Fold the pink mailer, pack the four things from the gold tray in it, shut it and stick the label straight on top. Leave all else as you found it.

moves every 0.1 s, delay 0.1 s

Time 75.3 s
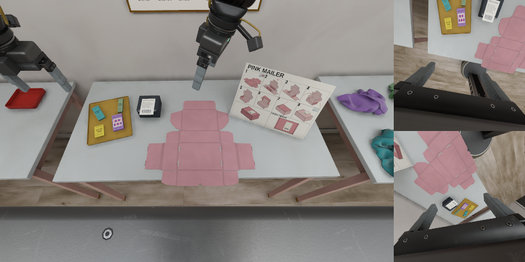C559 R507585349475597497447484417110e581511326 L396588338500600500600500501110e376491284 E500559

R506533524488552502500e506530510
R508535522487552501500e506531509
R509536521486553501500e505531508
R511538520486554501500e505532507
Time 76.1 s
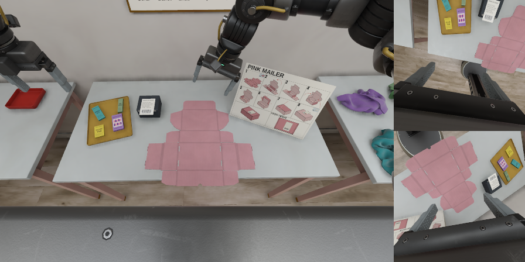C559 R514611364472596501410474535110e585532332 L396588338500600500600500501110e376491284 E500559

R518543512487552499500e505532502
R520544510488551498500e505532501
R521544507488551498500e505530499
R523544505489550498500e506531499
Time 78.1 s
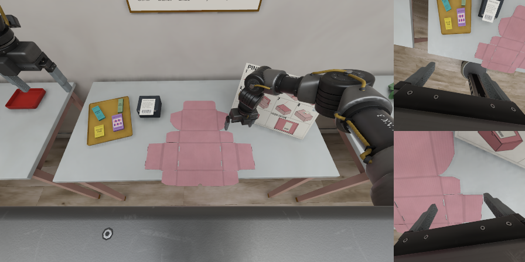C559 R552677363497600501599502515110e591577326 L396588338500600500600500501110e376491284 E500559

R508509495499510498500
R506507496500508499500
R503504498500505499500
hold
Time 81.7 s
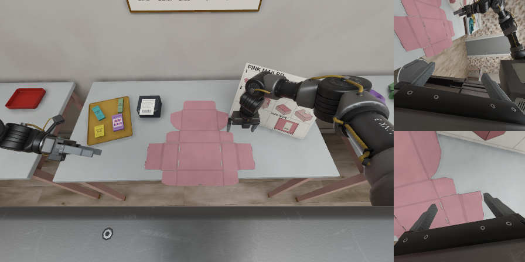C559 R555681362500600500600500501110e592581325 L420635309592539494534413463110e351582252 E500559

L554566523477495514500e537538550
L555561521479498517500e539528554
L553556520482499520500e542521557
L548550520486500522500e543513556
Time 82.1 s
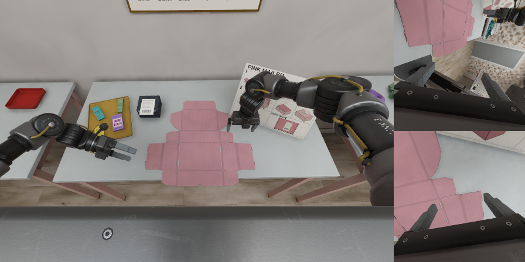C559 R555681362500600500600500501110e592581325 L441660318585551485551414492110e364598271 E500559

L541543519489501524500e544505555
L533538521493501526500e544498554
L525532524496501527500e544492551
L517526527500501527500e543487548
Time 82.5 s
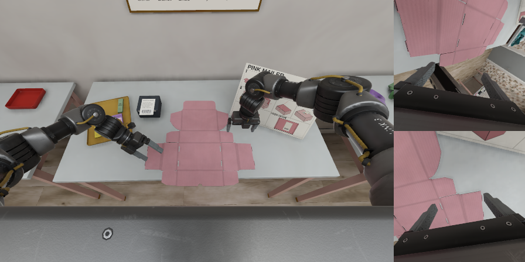C559 R555681362500600500600500501110e592581325 L457678327562575475577437503110e385600297 E500559

L509520530503500526500e540483544
L503514533505500525500e538480538
L498509536507499524500e537479535
L495503537509499523500e535478530
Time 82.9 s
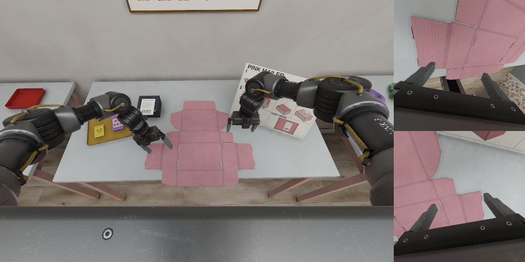C559 R555681362500600500600500501110e592581325 L459684339535591479594465501110e400593312 E500559

L493499537510498521500e530478525
L492496535510498518500e527480521
L491494532509498515500e523482517
L491492528509499513500e520485514
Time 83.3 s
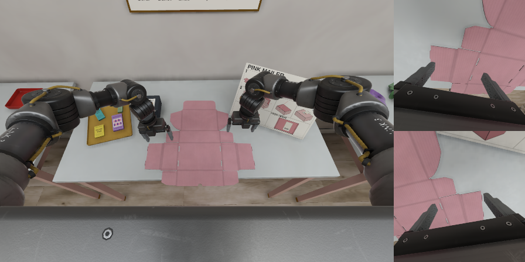C559 R555681362500600500600500501110e592581325 L456684351514599490599486501110e408587319 E500559

L493493523507499510500e516487510
L496494517506499508500e513490508
L497496511504499505500
L499497505
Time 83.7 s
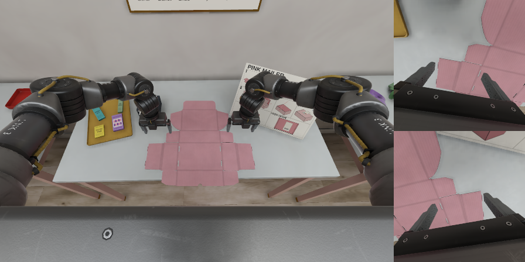C559 R555681362500600500600500501110e592581325 L454681359501600499600499501110e414582323 E500559

hold
hold
R500503500500499500460 L500504501500501500460
R501508501500499500460 L500508501500502500460
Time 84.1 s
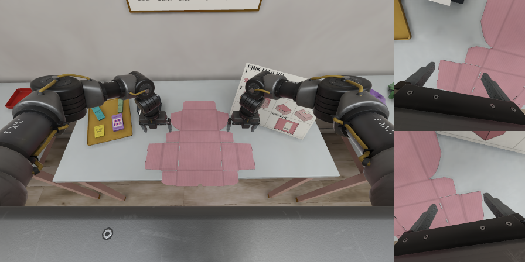C559 R555681362500600500600500501110e592581325 L453681360500600500600500501110e416581324 E500559

R501514501500498500460 L501514502500502500460
R501518502500498500460 L502517503500503500460
R500519502500497500460 L502520503500503500460
R501519503500497500460 L502520503500503500460
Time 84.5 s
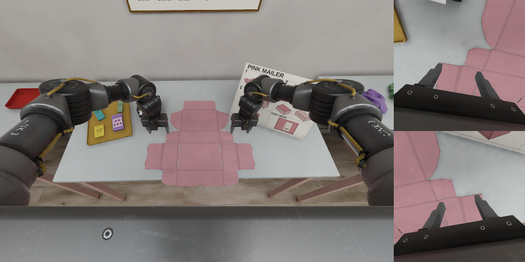C559 R555686362500600500600500504063e590583324 L454686361500600500600500498071e418584323 E500559

R501519502500497500460 L501520503500503500460
R501520502500498500460 L501519503500503500460
R501520502500498500500 L501519503501503500465
R501519503501497500500 L502519502501503500500
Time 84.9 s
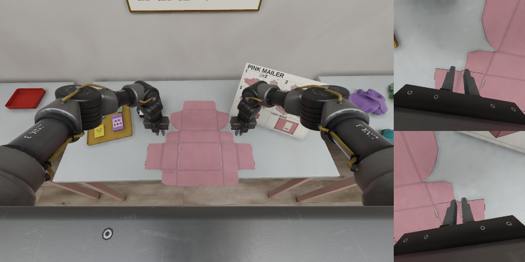C559 R555693363500600499600500507005e585588323 L454693362500600499600500494014e424588323 E500559

R501519502501497500500 L502519503501503500500
R500518503501497500500 L502519503500503500500
R500517501 L501517502500502500500
R499514501 L501514501
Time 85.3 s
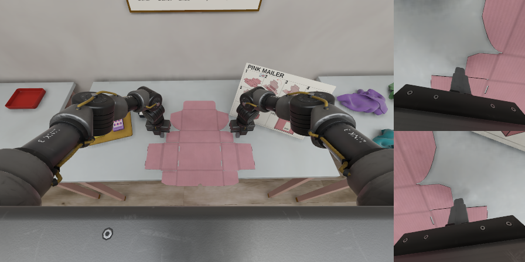C559 R555701364500600500599500511000e577593322 L455702364500600500600500490000e433594321 E500559

R500512500 L500512501
R499511500 L500512500
R500507500
L501503500
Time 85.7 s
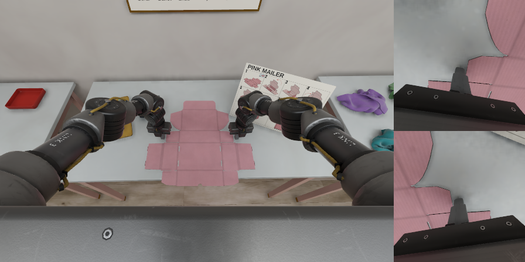C559 R555705364500600500599500511000e573596320 L455705364500600500600500490000e439597319 E500559

hold
hold
R500502500 L500503499
R500503500 L500504499
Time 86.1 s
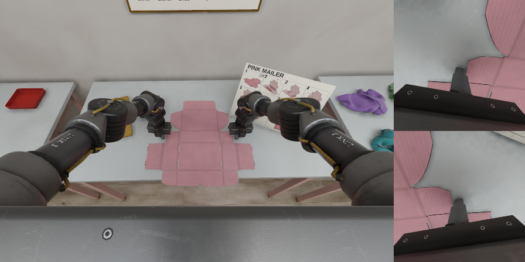C559 R555706364500600500599500511000e573597320 L455706364500600500600500490000e439597319 E500559

R500504500
hold
hold
hold
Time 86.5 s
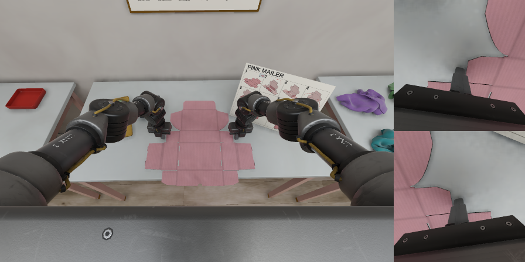C559 R555706365500600500599500511000e572597321 L455706365500600500600500490000e440597319 E500559

R496503500 L505503500
R492502500 L508503499500500500500
R491501500505500500500 L509502499505500500500
R492499501511500501500 L509500500511501499500
R495496501516500501500 L507497501516501498500
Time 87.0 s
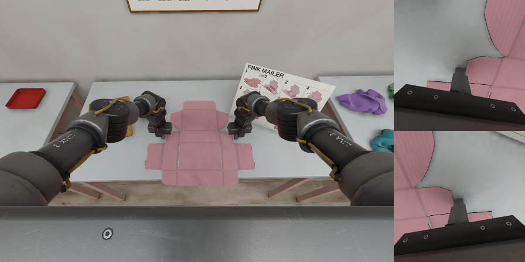C559 R554706365501600502599499511000e573597321 L455706364499600502600502490000e439597319 E500559

R497492502522500501500 L506493501522500498500
R495486501526500501500 L507487500526499498500
R492481498522505505500 L510480498522494495500
R487476498514510509500 L513476498514490491500
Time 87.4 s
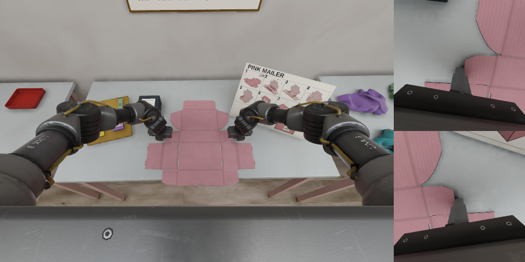C559 R554703365501596527599496510000e592596316 L457703364499596527599504491000e418597316 E500559

R482476499506509512500 L517475499506491487500
R479478500502504513500 L521478500502496487500
R474481500500500515500 L525481500500500485500
R470485500500499516500e509496498 L529484500499501484500
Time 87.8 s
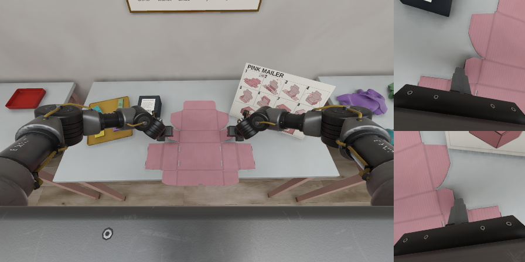C559 R549694365494592539600507500000e602595314 L461695364506592540600493501000e408596314 E500559

R467491500500499518500 L533490500499501482500
R466494501500500518500 L535493500500500481500
R466500501499500518500 L535500500499500482500
R465506501498499517500 L535506500498501483500
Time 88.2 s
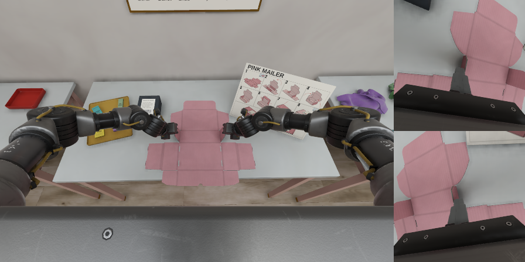C559 R538690364474588539596528500000e605595312 L473690364526589539596472501000e405597312 E500559

R469513500494496514500 L531513500494503487500
R473518500489494511500 L527519499489506490500
R480521500485492507500 L520521500485508493500
R487522500483491503500 L513521500483509496500
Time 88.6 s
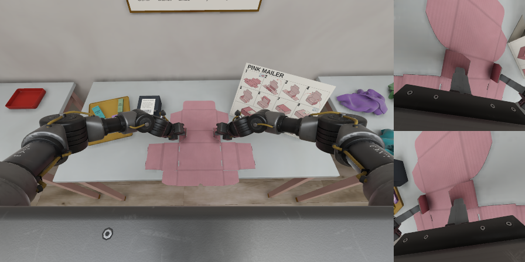C559 R526694365457585531589545501000e598601312 L485694364543585531589455500000e411602311 E500559

R492519500484492498500 L508519500484508501500
R494517499485493494500 L506517499485507506500e566491515
R494514499487494492500 L505515498487506508500e576491509
R496509500492496494500 L504508501492504507500
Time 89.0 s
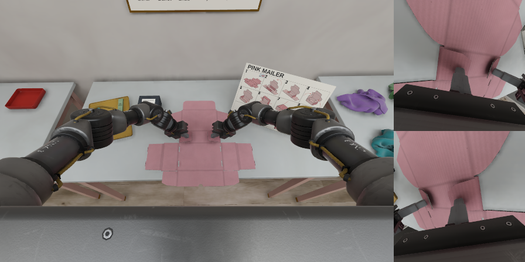C559 R522702364456589505590544501000e573600318 L489702363545589506589455500000e438600317 E500559

R497502500 L503502501
R498485500499500499500 L503486500
R498463499e541477512 L502464500500500500500e454484512
R508451493500500498500 L491452493500500501500e435479512
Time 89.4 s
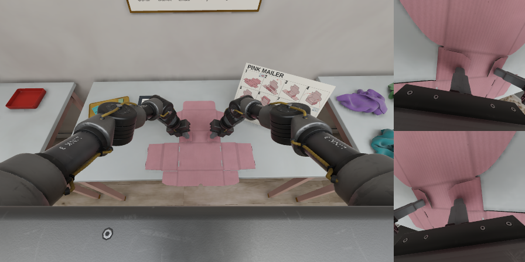C559 R521702364459591500591541500000e568599319 L490702364541591500591459501000e443599318 E500559

R520453480501500496500 L480452481501500503500
R536469465500500493500 L463468465501500507500
R549482456500499491500 L451481457501501510500
R560499458500498488500 L440498460500502512500
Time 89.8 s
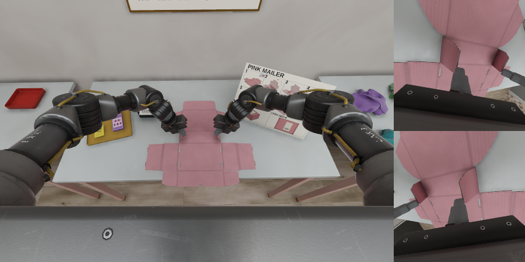C559 R527685358464593500593536500000e591589321 L484686357537593501593463501000e419591320 E500559

R567508467500496486500e542490486 L432508468500504514500e457492488
R571515475500495485500e532491488 L428515476500505515500e465492489
R572516479500495484500e528492489 L426516479500505516500e470493489
R571519481501495484500e524497487 L429518481501505516500e474497488
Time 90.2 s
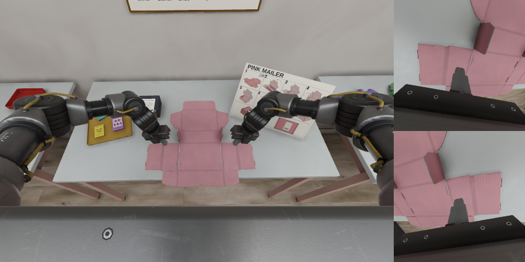C559 R551687345480598500598520504000e608586316 L459687344520598500598480496000e401589315 E500559

R568521482501495485500e520500487 L432521482501505515500e478500488
R550526486500496489500e510507490 L450526486500504511500
R528530493e500513492 L471530493
R509523498e494513497 L491523498
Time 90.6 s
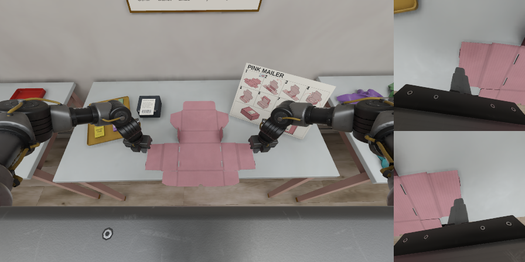C559 R576695339499600500599501511000e616586312 L435695338502600500600499490000e392589311 E500559

R503512501e496506499 L498512501
hold
hold
R499499499
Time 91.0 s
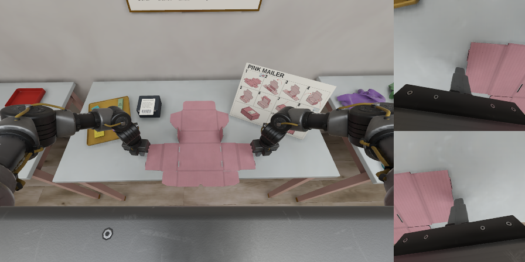C559 R578701338500600499599500511000e614589310 L433701337500600499599500490000e394592309 E500559

hold
hold
R499500500
R499500500
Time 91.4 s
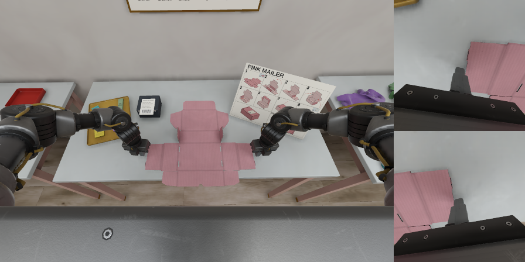C559 R578701338500600500599500511000e614589311 L433701337500600500599500490000e394592310 E500559

hold
hold
R501507501 L501507498501499500500
R501514502501499500500 L503513496
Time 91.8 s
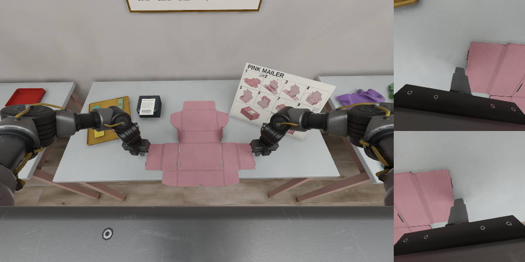C559 R578701338500600500599500511000e614589311 L433701337500600500600500490000e394592310 E500559

R501515502 L503515496
R499511501 L503510499
R496505501 L505506500
R493501500501500500500 L507501501501499500500
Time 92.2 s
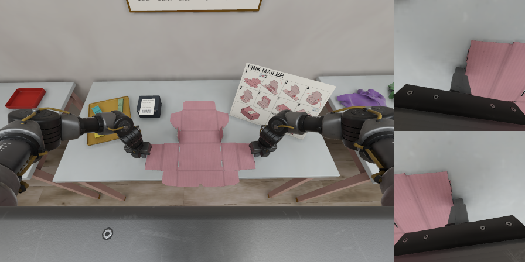C559 R578706339500600500599500512000e611592310 L434706336500600500600500491000e396595309 E500559

R493498501509500500500 L508499501509500500500
R496495501517500500500 L505495501518500500500
R496490501526500501500e533499476 L505490500526500499500
R494484499529500502500e534499473 L506485499528499498500
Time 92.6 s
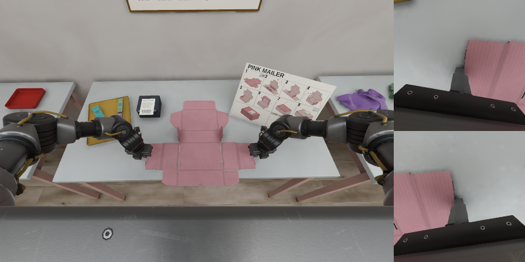C559 R577705339501599514599497512000e615593307 L435705336499599514600503491000e393596306 E500559

R491478498523505505500e528498477 L510479498522494495500
R486476498513510509500 L513476498513490492500
R482477500505509511500 L518476500506492489500e487493494
R480479500501504511500 L520479501502497489500
